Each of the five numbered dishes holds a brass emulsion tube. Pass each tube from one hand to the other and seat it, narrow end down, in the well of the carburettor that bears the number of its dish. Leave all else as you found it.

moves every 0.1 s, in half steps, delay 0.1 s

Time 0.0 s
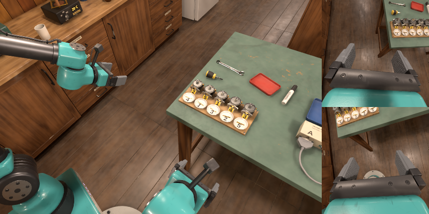C554 R513651298542570558577507436094 L440650406560556557567503426094

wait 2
L506500500500502500500
L513498503499506498500
L522496505499512498500
L529496507499516496500
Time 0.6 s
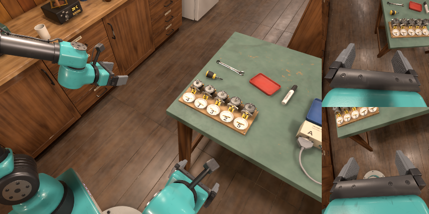C554 R513651298542570558577507436094 L442650407562556555565503424094

L537494509499518496500
L543494507499522496500
L548492508498526494500
L550492510498530494500
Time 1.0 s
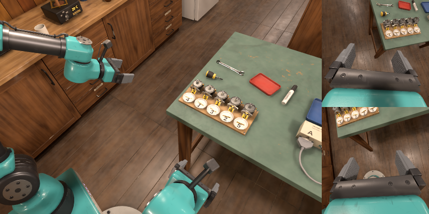C554 R513652298542570558577507436094 L451649408571554544552501415094

L552492509498534494500
L551490507500536494500
L548490508500538494500
L545492507500540492500
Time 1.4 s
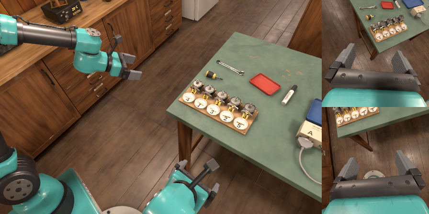C554 R513651298542570558577507436094 L462647410582551524529499404094

L541494506500540492500
L534494505500542494500
L528496505500544494500
L520500505500542494500
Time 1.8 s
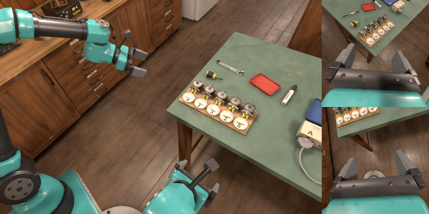C554 R513652298542570558577507436094 L470645411588547497497498400094

L512502507500542494500
L506502507500542494500
L500504506499540496500
L493506506499540496500
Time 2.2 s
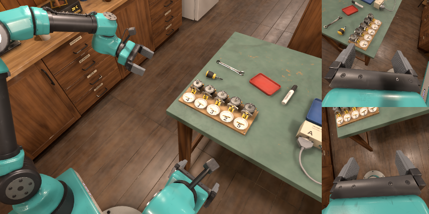C554 R513651298542570558577507436094 L472646413585544470466500406094

L487508507499536496500
L484508510499534496500
L484506508497532497500
L482508509497528497500
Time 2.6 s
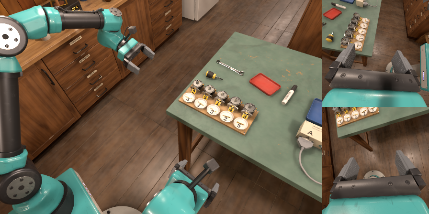C554 R513652298542570558577507436094 L470647415574541447442500418094

L479506507498524499500
L481506507498522499500
L484504508498518499500
L487504507498514499500
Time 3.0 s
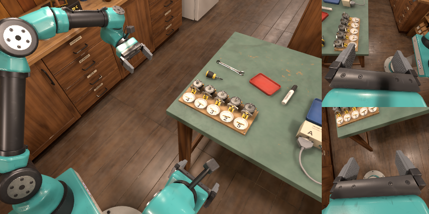C554 R513652298542570558577507436094 L465649416564539434428500430094

L490502503500510500500
L494502502500506500500
hold
L500502500
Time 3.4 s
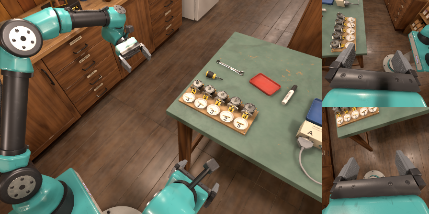C554 R513652298542570558577507436094 L463649417560539430424500435094

hold
hold
R511494512503498495460 L513506509500500500460
R527486526506496490460 L526514520500500500460
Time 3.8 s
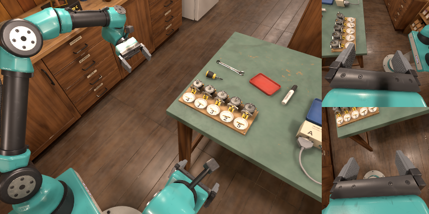C554 R513651298542569558577507437093 L464649417560539430424500435094

R546478548508494483460 L544524534500500500460
R558470563513490478460 L555530544500500500460
R561468577516488475463 L564536547500500500460
R558464580518486475500 L566536549500498500460
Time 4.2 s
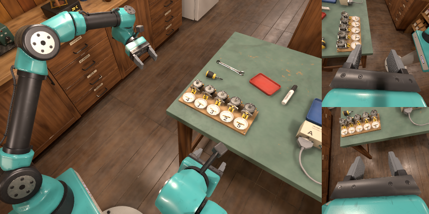C554 R523646309548558566581500441057 L474655425560539430424500435061

R554466587519482477500 L569540552500498500462
R548466589519480477500 L567538553
R543468592519480478500 L567538553
R535468594519478478500 L562536548
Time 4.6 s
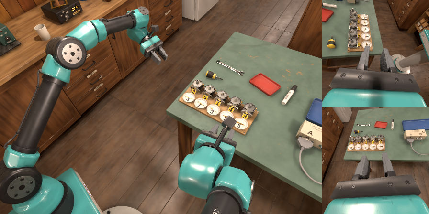C554 R535639328547540579587493452034 L488663436560539430424500435025

R526472599519474478500 L551530538
R518474601520470480500 L536520528
R512480602518466481500 L519510516
R504486604518464483500 L508504506
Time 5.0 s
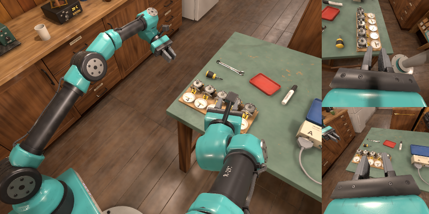C554 R540632350534522592594484469034 L498668444560539430424500435019

R494494603514462484500
R485504601511458485500
R479514601507454486500
R472524598503454487500
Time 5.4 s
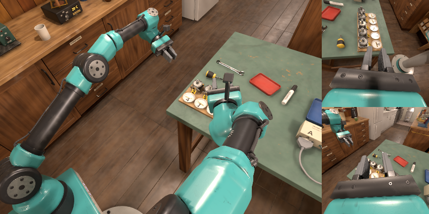C554 R538632373506510599597474497034 L498668444560539430424500434019

R466534592499454488500
R463544586493452487500
R462556578486454487500
R461566572482454486500
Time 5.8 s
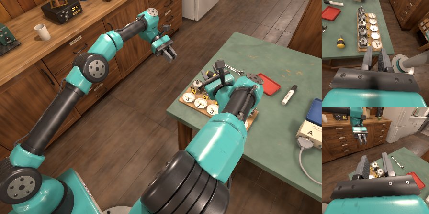C554 R531640392472515595589466532034 L498668444560539430424500434019

R465576563476458486500
R467582556469460485500
R469588549462464483500
R474596544458468480500
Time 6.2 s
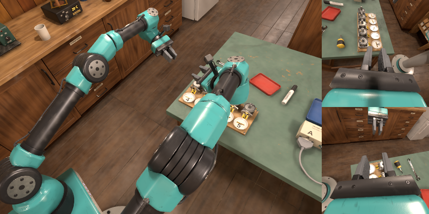C554 R523657406447537576570467564034 L498668444560539430424500434019

R480600536452472475500
R487604530447478472500
R493598522444488467500
R498594515443494465500
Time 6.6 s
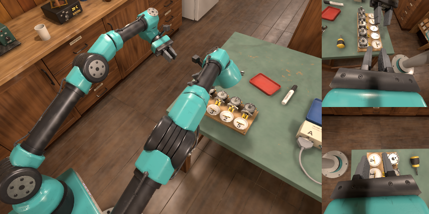C554 R519679413445570546551485585034 L498668444560539430424500434019

R502566506457498470500
R502544501472502478500
R502516499486502487500
hold
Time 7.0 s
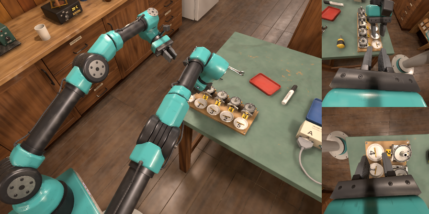C554 R520691414461589523549499587034 L498668444560539430424500435019

hold
R501502502500500500500
hold
R500500500
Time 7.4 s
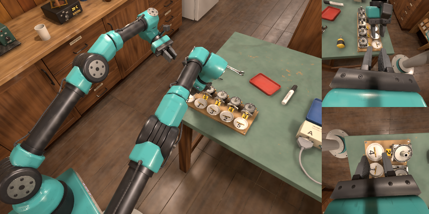C554 R520692415462590522549500587034 L498668444560539430424500434019

hold
R498500501500500500480
R494512502
R490526503
